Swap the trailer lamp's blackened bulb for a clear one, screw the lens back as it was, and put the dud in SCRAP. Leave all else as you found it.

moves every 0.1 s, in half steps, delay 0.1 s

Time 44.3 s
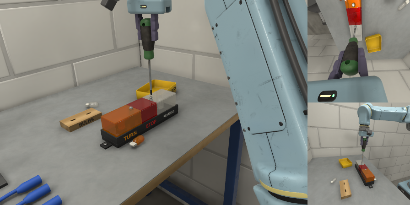C525 R487526413502600502424500565031e516483336

R515500505501612502500
R515500501500610500500
R515500499500610500500
R514500497500608500500
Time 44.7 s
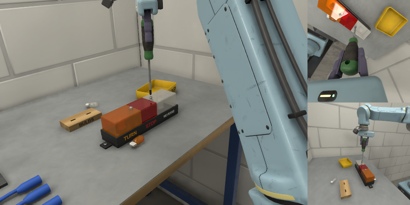C525 R490526414502600500497500600031e513484336

R513500495498602501500
R511500494498584501500
R507500495500558500500
R503498497500526500500
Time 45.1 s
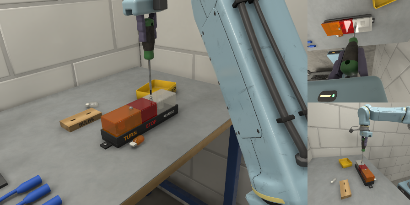C525 R492526413501600498565500576031e511484335

hold
R500500500
hold
hold
R497504499
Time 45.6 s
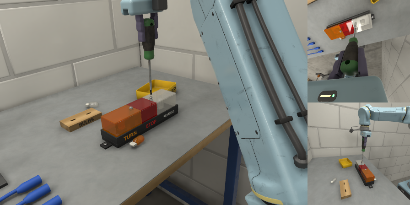C525 R493526413501600498574500568031e511484334

R497510499500498500500
R498512501500496500500
R499512503500490500500
R497508503500472500500
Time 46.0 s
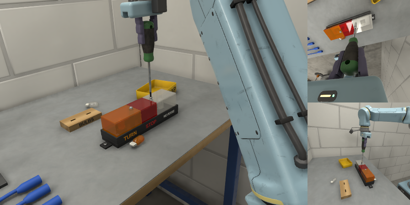C525 R492528413501600498573500569031e510484334

R495506504500450500500
R491506505500422500500
R487506507500402500500
R484506503500392500500
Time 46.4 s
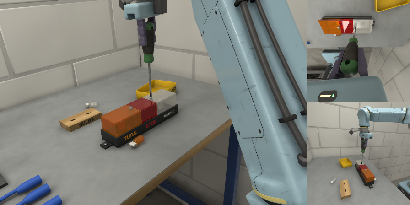C525 R491528413502600499543500590031e511484335

R484506502500388500500
R485506499500390500500
R486506496498390501500
R487506492500390500500e522496501
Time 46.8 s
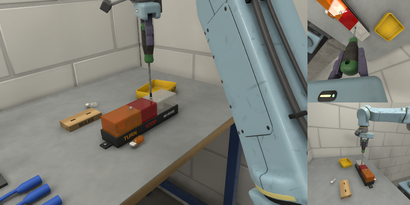C525 R488528414502600501464500593031e514484336

R488506489500390500500e523494498
R492506488500388500500
R493506487498390501500
R497506486499388498500
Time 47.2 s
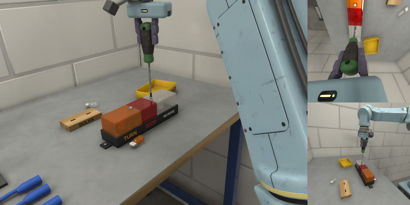C525 R486528412501600502407500537031e518482335

R499506485499390498500
R504504486500392500500
R506504487498394501500
R507506489499394498500
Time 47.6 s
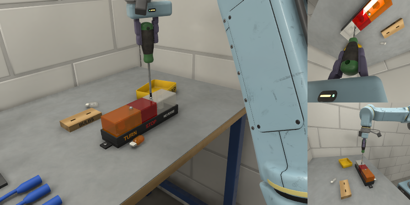C525 R486528408499600502409500459031e522481333

R509506490499396498500
R513504493500398500500
R513504495498398501500
R512506498499400498500
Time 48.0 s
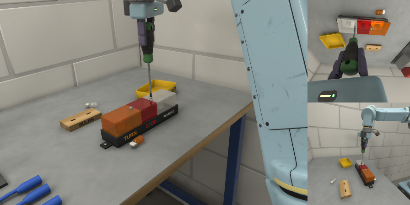C525 R488528406498600501464500407031e526480332

R515506499500396500500e524500508
R516506503500398500500e525502512
R513504506500404500500
R508504506499422498500
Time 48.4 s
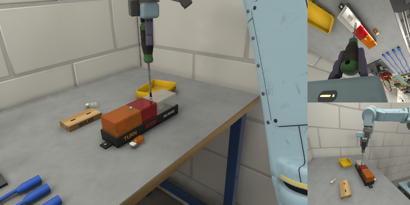C525 R491528406498600500538501407031e530480334

R506502506500440500500
R505494502498468501500
R503486501500498500500
R497486497500528500500
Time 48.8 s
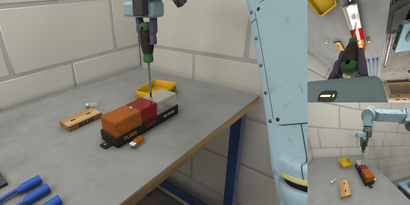C525 R492528407499600499573500432031e532481336

R494494496501554502500
R490500495500578500500
R488498496500592500500
R485498499500600500500
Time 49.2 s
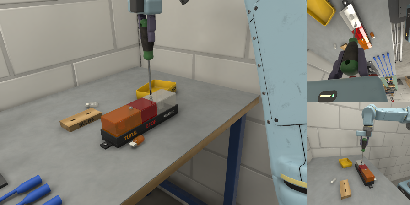C525 R491526406498600499543500410031e530480334

R487498500500600500500
R488500502501600502500
R489500504500602500500
R489500506500602500500
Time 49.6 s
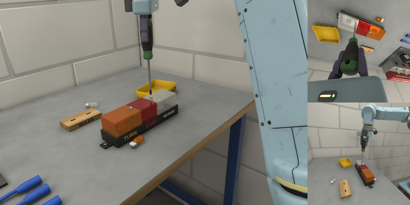C525 R488526406498600501471500404031e526480333

R489500510500604500500
R491498512500606500500
R494500513500606500500
R496502514500606500500
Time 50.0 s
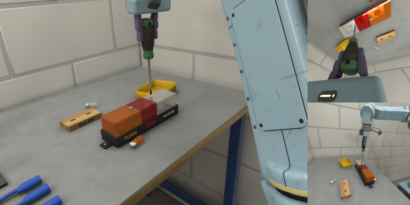C525 R486526408499600502412500453031e521481333

R501500515501608502500e488510513
R503500516499610503500e489510512
R507498514499610503500
R507500513500610500500
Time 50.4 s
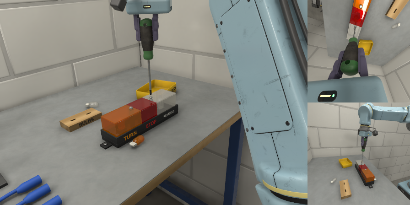C525 R486526411501600502405500531031e518482335

R510500509500610500500
R513500506500610500500
R515500505498612501500
R516500503499610503500
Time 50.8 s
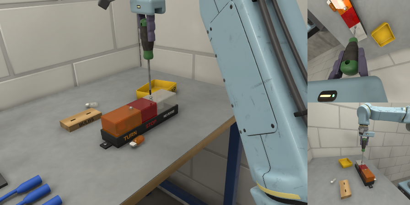C525 R488526414502600501459500591031e514484336

R515500499501610502500
R513500495500610500500
R513500493500600500500
R511500494500580500500
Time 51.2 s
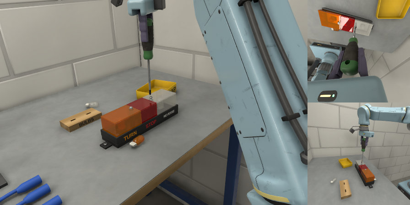C525 R491526413502600499539500592031e512484335

R506498494500554500500
R502500499500524500500
R500500500
hold
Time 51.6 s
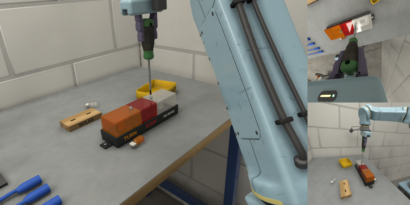C525 R493526413501600499574500567031e510484334

hold
hold
R500504500
R500510500500496500500
R500512500
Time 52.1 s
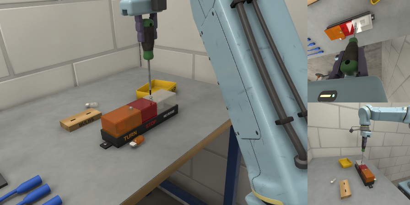C525 R492526413501600499574500568031e510483334

R500512500498492501500
R497508503500472500500
R495506504500450500500
R491506505500424500500
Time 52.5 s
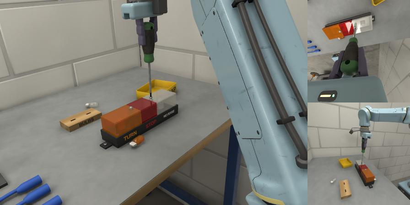C525 R492528413502600499566500575031e511483334

R487506507500400500500e517502513
R485506505500390500500
R484506503498388501500
R485506499500390500500
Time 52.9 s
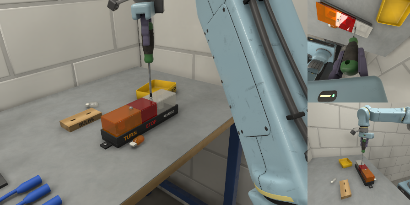C525 R490528414502600500504499600031e514484335

R485506495500390500500
R487506492500388500500
R488506489499388498500
R492506488500388500500
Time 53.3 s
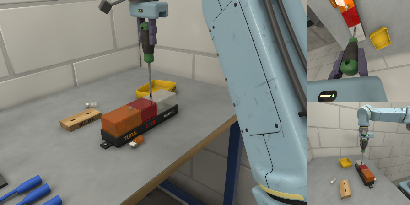C525 R487528413501600502430500571031e516483336

R495506487500390500500
R497506486500390500500
R499506485499394498500
R502506487499396498500
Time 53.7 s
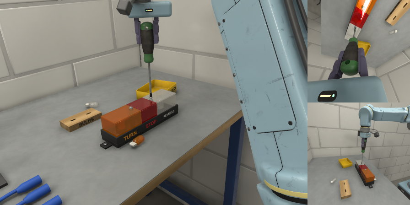C525 R486528410500600503400500496031e520481334

R506506487500396500500
R509504488500394500500
R510504492499396498500e526496502
R513504493499398498500
